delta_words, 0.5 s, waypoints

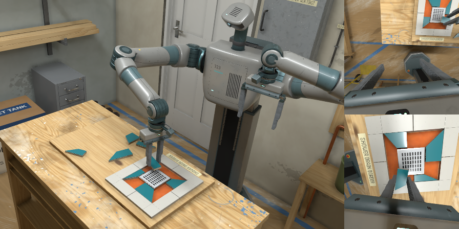R -8 912 1172, -1 100 0, -84 -1 -55, 37. L 377 646 1129, 0 100 0, -83 0 55, 128. Camera 974, 4 50 87, 100 -8 0

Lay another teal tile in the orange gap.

R right 39 down 8 away 4 ccw 12 tipright 1 close 6 L right 0 tipaway 0
